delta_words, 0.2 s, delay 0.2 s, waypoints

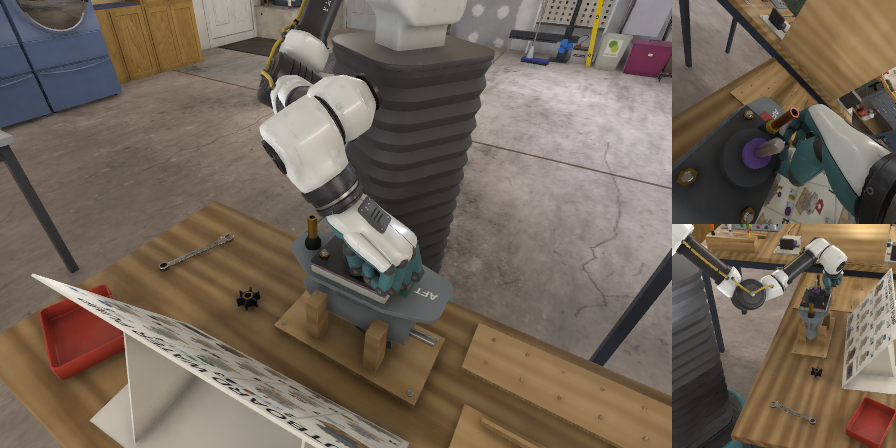R 63 369 350, 0 100 0, 92 0 -40, 3, tips 18 34 106, 18 60 108, 6 43 74, -10 41 66, -21 39 59. Base. Camera 562, 1 61 79, 100 -1 0

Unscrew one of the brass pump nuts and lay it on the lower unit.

R down 1 near 1 cw 2 open 1t500499500i500499499m500500501r500500500l500500500 B500500500
